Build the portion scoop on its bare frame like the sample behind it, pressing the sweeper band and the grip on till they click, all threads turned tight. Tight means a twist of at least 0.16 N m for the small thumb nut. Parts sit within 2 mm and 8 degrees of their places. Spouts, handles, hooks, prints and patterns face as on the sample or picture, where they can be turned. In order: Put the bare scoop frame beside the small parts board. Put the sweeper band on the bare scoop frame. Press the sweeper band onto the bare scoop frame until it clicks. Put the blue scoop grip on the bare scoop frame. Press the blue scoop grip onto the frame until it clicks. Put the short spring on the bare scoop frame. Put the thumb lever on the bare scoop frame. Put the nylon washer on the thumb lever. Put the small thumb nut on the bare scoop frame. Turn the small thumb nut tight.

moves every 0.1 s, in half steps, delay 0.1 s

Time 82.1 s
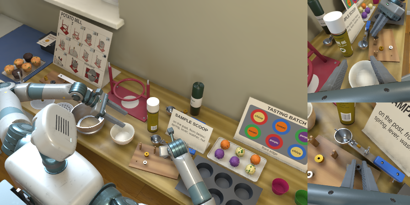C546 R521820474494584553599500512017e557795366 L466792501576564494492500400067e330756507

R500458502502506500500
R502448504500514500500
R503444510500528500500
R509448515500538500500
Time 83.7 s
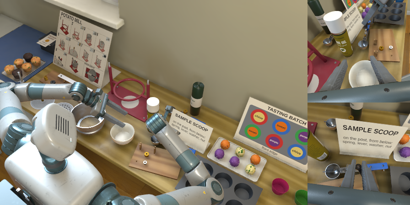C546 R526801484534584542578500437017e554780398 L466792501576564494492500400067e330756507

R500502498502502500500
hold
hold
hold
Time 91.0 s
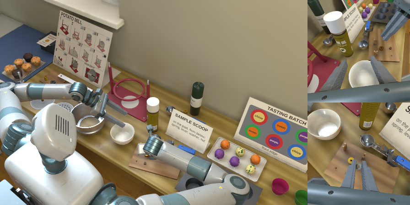C546 R504807470498586551600500504016e573754385 L466792501576564494492500400067e330756507

R606464574502504500500e518456481
R598472569e513466485
R578488553
R555502537502502500500
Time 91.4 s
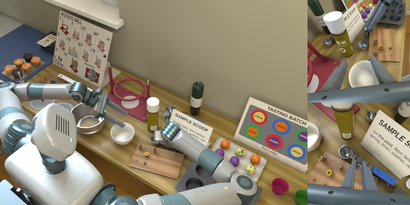C546 R520803482498586551600500503016e576747382 L466792501576564494492500400067e330756507

R531508517
hold
hold
hold
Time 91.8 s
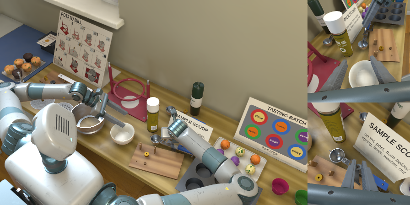C546 R524804485498586552600501502016e576747381 L466792501576564494492500400067e330756507

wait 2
R498498500
R496500500
R496504500
R498506498
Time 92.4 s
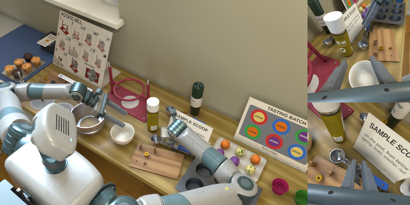C546 R524804485498585552600501502016e576748382 L466792501576564494492500400067e330756507

R500510498
R500514496
R500520496
R500524496
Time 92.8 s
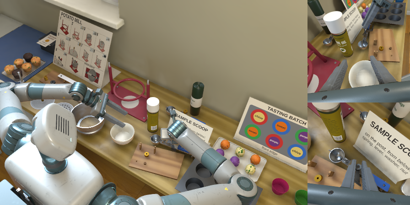C546 R524807485498585552600501502016e576749382 L466792501576564494492500400067e330756507

R500520498
R500514498
hold
hold
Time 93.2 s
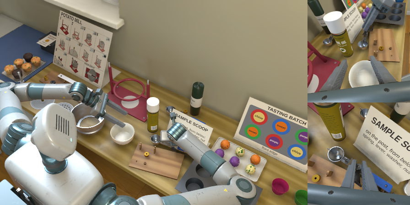C546 R524810485498585552600501502016e575751381 L466792501576564494492500400067e330756507

hold
R500500498500500500509
hold
hold
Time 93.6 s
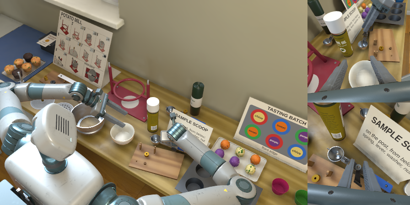C546 R524810485498585552600501502025e575751381 L466792501576564494492500400067e330756507

hold
R498486496
R498474496
R500458498
R498452498500498498500
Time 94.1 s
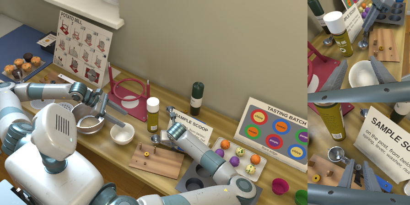C546 R524808485498586552600501502025e576750382 L466792501576564494492500400067e330756507

R491454493496488496500e505464510
R481462488493476493500e503458516
R475478486489464489500
R469492483489458489512
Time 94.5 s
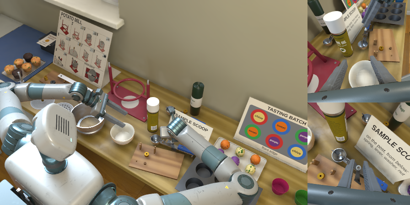C546 R522801484497587550599498511025e576743384 L466792501576564494492500400067e330756507

R467504483487454487500
R467506483487454487500
R467508483487454487500
R468510481487456489500
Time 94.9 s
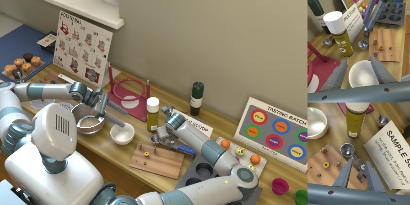C546 R517801482492591541593492537037e575740388 L466792501576564494492500400067e330756507

R468510481487456489500
R466512481489454489500
R468512481489454487500
R468512481487454487500e482480541
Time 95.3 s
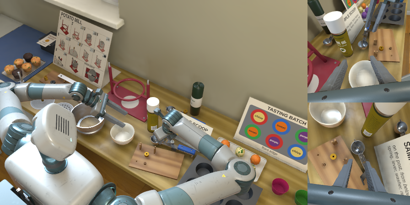C546 R511803479488594532579489561037e573738393 L466792501576564494492500400067e330756507

R467510483487454487500
R467510483487454487500
R467510483487454487500
R468510481487456487500
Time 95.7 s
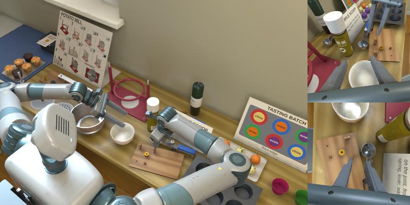C546 R505805476489597521558489581037e570735400 L466792501576564494492500400067e330756507

R468510481487456487500
R468510481489456487500
R468512481489454489500
R470514481487454489500
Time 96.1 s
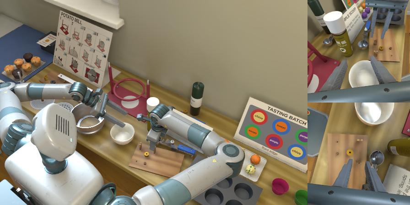C546 R500808473492599511534492594037e565733407 L466792501576564494492500400067e330756507

R470518481487454487500
R469524483487456487500
R473534486491464489500
R481536488493474493500
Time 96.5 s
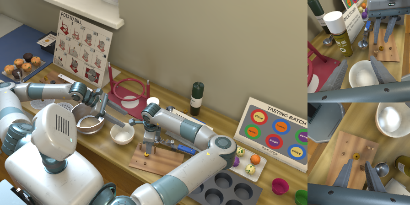C546 R494811471498600502507498600037e560733415 L466792501576564494492500400067e330756507

R491528491496486496500
hold
hold
hold
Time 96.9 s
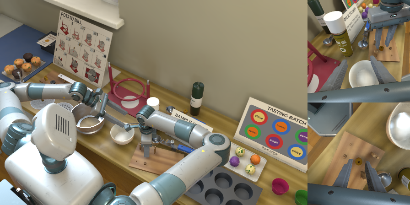C546 R493816470500600500498500600037e558735417 L466792501576564494492500400067e330756507

hold
R498504498
R498510498
R498516496
R498518496
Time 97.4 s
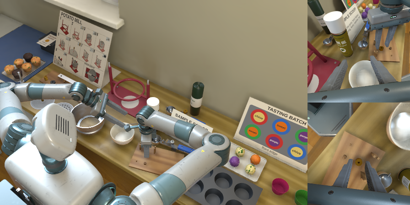C546 R492817470500600500498500600037e558736417 L466792501576564494492500400067e330756507

R500520496
R500520498
R500516498
R500512498
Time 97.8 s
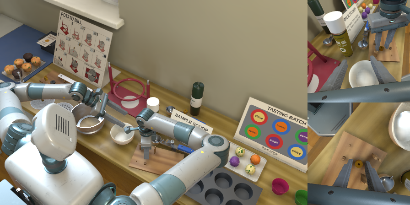C546 R492821470500600500498500600037e557738417 L466792501576564494492500400067e330756507

hold
hold
hold
R500498498500500500480
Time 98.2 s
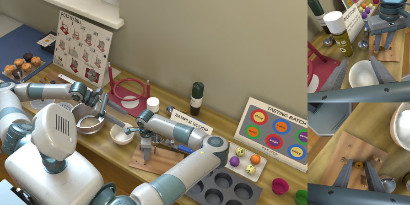C546 R492822470500600500498500600037e557739417 L466792501576564494492500400067e330756507

hold
hold
hold
R500498496502500500494
hold
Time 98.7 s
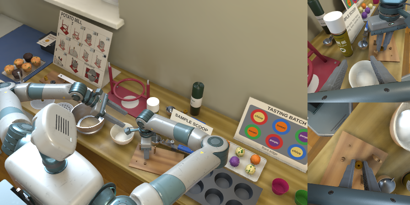C546 R492822470500600500498500600022e557739417 L466792501576564494492500400067e330756507

hold
hold
R500486498
R500474498
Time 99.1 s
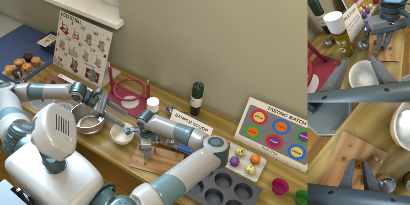C546 R492822470500600500498500600022e557739417 L466792501576564494492500400067e330756507

R502458498500496500500
R508450501500490500500
R518446504500480500500
R527448508498468500500e508458495
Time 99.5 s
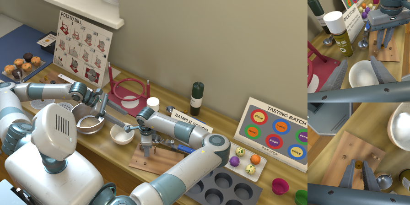C546 R493815470500600501494499600022e558734416 L466792501576564494492500400067e330756507

R535456511498460500500
R537468513500456500500
R537478511500456500500
R537484511500456500500 L502498496
